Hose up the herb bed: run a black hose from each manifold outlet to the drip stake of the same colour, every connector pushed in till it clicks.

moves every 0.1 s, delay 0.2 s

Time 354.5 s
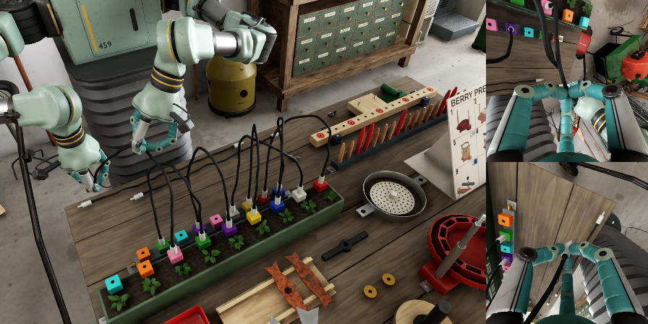C545 R411660392501600506464495593008t500488644i510506644m490506644e340598383 L449626384460588476478465409003t500511633i506495632m492494633e507598455

Ri470482473
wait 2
Lt500495496i495504495m508506493
Lt500504498i504499499m498500497
Lt500514500i515492501m487494499
Lt500517502i519490502m483492500
Lt500514502
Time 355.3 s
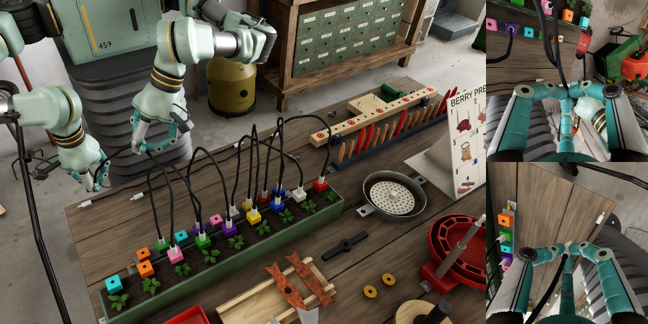C545 R411660392501600506464495593007t500488644i510506644m490506644e340598383 L449626384460588476478465409006t500513632i507495631m491494632e507598455

Lt500506500
hold
Lt500500499m499499500
hold
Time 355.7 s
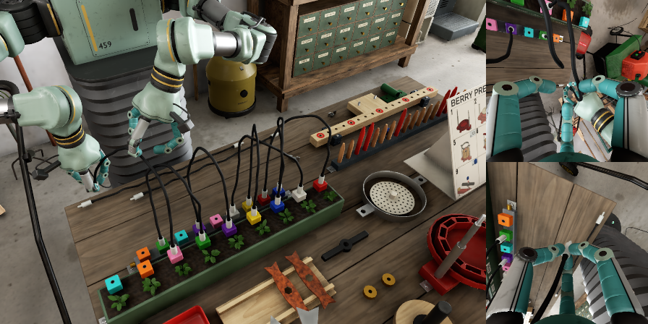C545 R411660392501600506464495593007t500488644i510506644m490506644e340598383 L449626384460588476478465409040t500529634i524486633m476487633e507598455

hold
Ri469483472m529480473
hold
hold
hold
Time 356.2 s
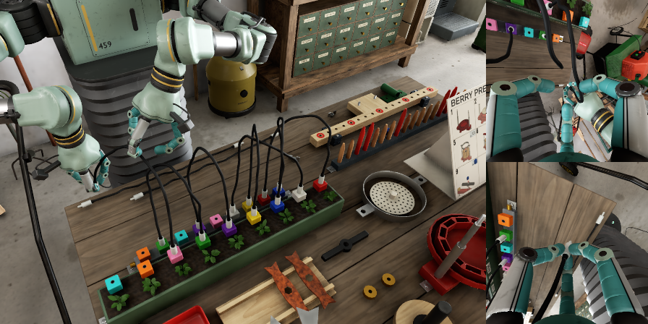C545 R411660392501600506464495593007t500488644i510506644m490506644e340598383 L449626384460588476478465409041t500529633i525486633m475486633e507598455

L501497502
L503493503
R501499501 L506486505
L510478507
R506499502499502499500 L516473511
R514500504498504499500 L524472516500500500500
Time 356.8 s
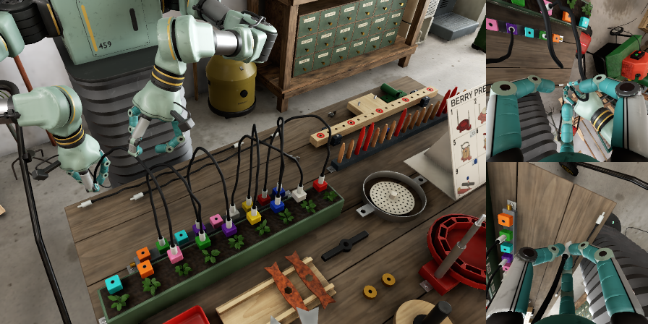C545 R411660392501600506464495593007t500488644i510506644m490506644e340598383 L449624385460588476478465409041t500529633i525486633m475486633e507597455

R525501506497508497500 L535476523
R533502507497510497500 L547481530
R539503508496513496500 L555486534500501500500
R541504508496513496500 L558489537500502500500e536497538
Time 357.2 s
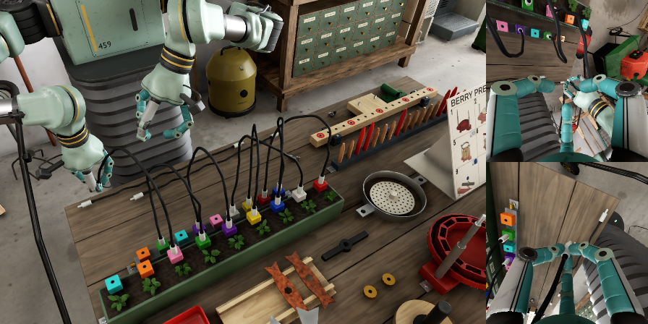C545 R415661393503600504469498595007t500488644i510506644m490506644e345599383 L457616389460589476478465409041t500529633i525486633m475486633e515591461

R542504509496514495500 L552492537500506498500e531496536
R541504508496514495500 L542495535499512496500e525495532
R541504508496514495500 L532499533499518494500e519494527
R540504508496514495500 L526501531498522493500
